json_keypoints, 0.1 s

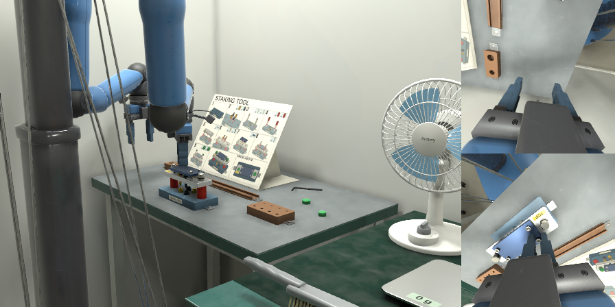R 320 66 112, 0 0 -100, 45 89 0, 14. L 324 321 142, 0 0 -100, -100 0 0, 63. Base. Camera -602 -1268 511, 62 75 -23, 77 -64 0
{"right": {"points": [320.1, 65.7, 232.2, 312.2, 50.9, 112.2, 327.7, 81.3, 112.3]}, "left": {"points": [323.6, 321.5, 261.6, 282.1, 321.3, 141.6, 365.0, 321.1, 141.6]}, "base": [0.0, 0.0, 0.000]}

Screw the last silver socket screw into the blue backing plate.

{"right": {"points": [320.4, 65.9, 232.0, 320.1, 49.1, 112.0, 320.0, 83.2, 112.0]}, "left": {"points": [323.6, 321.5, 261.6, 282.1, 321.3, 141.7, 364.9, 321.0, 141.6]}, "base": [-0.1, 0.0, 0.000]}
